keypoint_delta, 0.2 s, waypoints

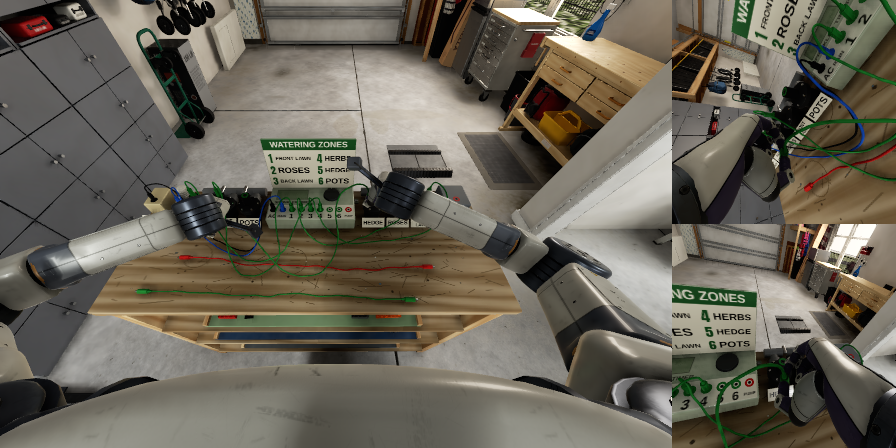R 92 456 435, -33 90 28, 51 -8 86, 2, tips 16 35 106, 19 59 108, 7 45 62, -10 43 56, -22 42 51. L -333 495 360, -50 87 -1, 1 0 -100, 2, tips 18 -36 106, 20 -59 109, 6 -46 62, -10 -43 56, -22 -42 51. Base. Head 0 53. Camera 1518, 0 80 60, 100 0 0

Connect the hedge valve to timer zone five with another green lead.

R468514514474481520471482512t503521487i504478484m500500500r500500500l501500500 L500500500500500504500500495t502486492i501515491m500500500r500500500l501501499 B500500500
